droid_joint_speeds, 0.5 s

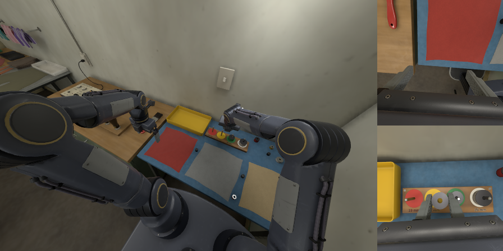R joints -34 56 -6 78 -38 39 52, 592 57 945, 42 3 -91, 6 -100 0, 31. L joints 25 -7 -4 117 -21 61 -20, 282 396 1026, 0 0 -100, 0 -100 0, 110. Torso joints 530. Base. Camera 41 38 1541, 58 31 -76, 47 -88 0

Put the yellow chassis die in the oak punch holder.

[-0.04, 0.08, 0.02, -0.10, 0.01, 0.05, -0.01, 1.00, 0.00, 0.00, 0.00, 0.00, 0.00, 0.00, 0.00, 0.00, 0.000, 0.000, 0.000, 0.000]
